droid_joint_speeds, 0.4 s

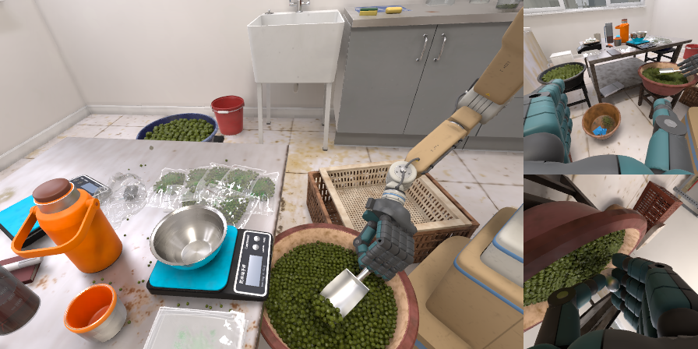R joints -30 17 103 -85 26 47, 360 -281 486, 82 35 -45, 2 77 63, 8, tips 0 -22 179, 43 12 183, 14 12 183, -14 12 183, -43 12 183. L joints 28 44 54 117 -79 -9, 625 355 680, 42 -86 -28, -91 -42 -8, 156, tips 0 97 180, 43 -93 183, 14 -93 183, -14 -93 183, -43 -93 183. Torso joints 304. Camera 788 -114 1096, -43 -66 -61, -81 58 -6

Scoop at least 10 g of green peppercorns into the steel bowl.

[-0.02, -0.01, -0.02, 0.27, 0.00, -0.33, 1.00, 0.000, 0.000, 0.000, 0.000, 0.000, 0.000, 0.000, 0.000, 0.000, 0.000, 0.000, 0.000, 0.000, 0.000, 0.000, 0.00, 0.00, 0.00, 0.00, 0.00, 0.00, 0.00, 0.000, 0.000, 0.000, 0.000, 0.000, 0.000, 0.000, 0.000, 0.000, 0.000, 0.000, 0.000, 0.000, 0.000, 0.000, 0.000]
